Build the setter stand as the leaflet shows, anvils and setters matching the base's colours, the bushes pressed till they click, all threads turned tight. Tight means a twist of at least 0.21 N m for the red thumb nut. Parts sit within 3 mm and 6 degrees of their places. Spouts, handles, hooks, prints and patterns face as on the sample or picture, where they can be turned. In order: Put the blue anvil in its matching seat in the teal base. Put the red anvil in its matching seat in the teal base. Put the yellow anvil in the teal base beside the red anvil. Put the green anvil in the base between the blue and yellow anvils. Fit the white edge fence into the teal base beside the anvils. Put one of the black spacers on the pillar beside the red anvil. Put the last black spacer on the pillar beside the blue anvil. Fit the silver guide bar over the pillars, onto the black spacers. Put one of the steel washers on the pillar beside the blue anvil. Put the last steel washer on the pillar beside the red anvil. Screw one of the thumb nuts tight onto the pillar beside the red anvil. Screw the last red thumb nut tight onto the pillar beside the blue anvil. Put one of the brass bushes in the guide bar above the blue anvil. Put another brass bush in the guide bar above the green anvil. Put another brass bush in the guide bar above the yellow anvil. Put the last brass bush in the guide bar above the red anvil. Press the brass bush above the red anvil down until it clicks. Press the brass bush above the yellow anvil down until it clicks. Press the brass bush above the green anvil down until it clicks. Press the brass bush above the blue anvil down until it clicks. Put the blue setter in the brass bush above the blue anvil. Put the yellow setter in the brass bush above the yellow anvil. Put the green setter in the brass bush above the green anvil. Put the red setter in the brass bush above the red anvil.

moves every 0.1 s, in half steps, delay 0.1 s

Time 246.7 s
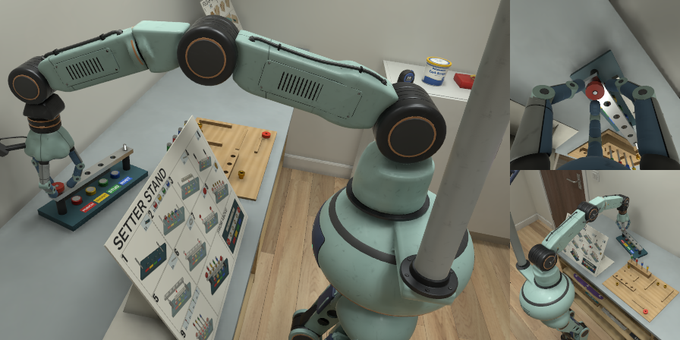C534 R400648440498600501492498600036t500474646i522513647m478513647e485560430

hold
hold
hold
Rt500504500i496497500m505497500
hold
R500500500500504500500t500504500i496497500m505497500
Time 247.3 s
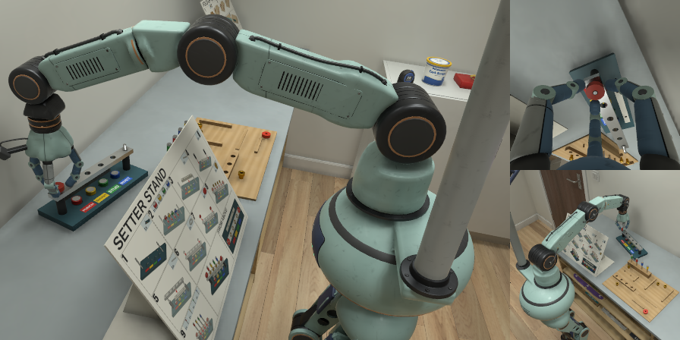C534 R400648440498600501481498598032t500476646i521512647m480512647e485559430

R500500500500508500500t500504501i495497500m504498500
R500500500500512500500t500504501
R500500500500516500500t500503499i495497498m505497498
R500502500500524500500t500510494i486493492m514491492
R500502500500534500500t500516491i479489487m520487487
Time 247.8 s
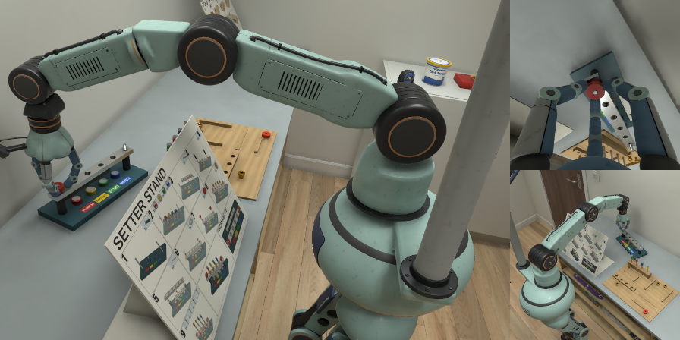C534 R400648440498600501492499600025t500479647i519510647m484510647e485559430

R500500500500540500500i477489487m520487488
R498500501500538500500t500517491i476490486m519486487
R498498501500528500500i474492486
R500498500500516500500i474494487m518483487
R500498500500508500500
